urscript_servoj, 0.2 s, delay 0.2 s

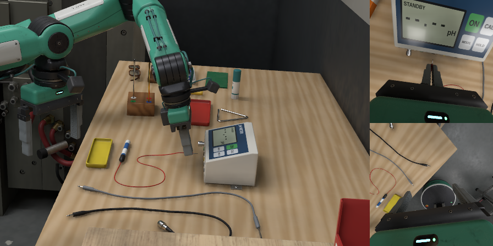R joints 110 15 -89 86 -71 97 -108, 572 13 158, 0 0 -100, 0 -100 0, 110. L joints -51 128 46 101 96 -71 79, 625 388 37, 20 16 -97, 61 -79 0, 5. Torso joints 422. Camera 1460 -709 659, -57 73 -37, 77 63 6
servoj([1.9144, 0.2545, -1.5516, 1.4948, -1.2474, 1.6985, -1.8763]) # right
rq_move(0) # right
servoj([-0.8960, 2.2376, 0.7944, 1.7573, 1.6689, -1.2405, 1.3776]) # left
rq_move(244) # left
set_torso([0.422])

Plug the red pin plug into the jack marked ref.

servoj([-0.9043, 2.2388, 0.7930, 1.7264, 1.6744, -1.2359, 1.3496]) # left
rq_move(255) # left
